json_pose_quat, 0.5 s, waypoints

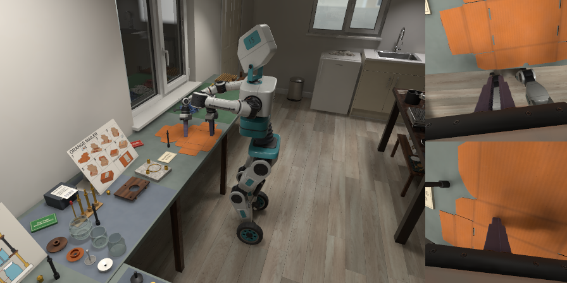R 552 9 16, -12 38 -92, -4 -92 -38, 0. L 319 95 116, -5 1 -100, -3 -100 -1, 13. Base. Camera -145 1741 1064, 23 -83 -51, -96 -28 1
{"right": {"position": [0.552, 0.009, 0.016], "rotation": [0.195, -0.979, 0.006, 0.065], "gripper": 0.000}, "left": {"position": [0.319, 0.095, 0.116], "rotation": [0.004, -0.999, 0.017, 0.027], "gripper": 0.013}, "base": [0.000, 0.000, 0.000]}

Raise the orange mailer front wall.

{"right": {"position": [0.552, 0.009, 0.002], "rotation": [0.192, -0.979, 0.007, 0.065]}, "left": {"position": [0.292, 0.025, 0.041], "rotation": [0.000, -0.999, 0.021, 0.036], "gripper": 0.000}}
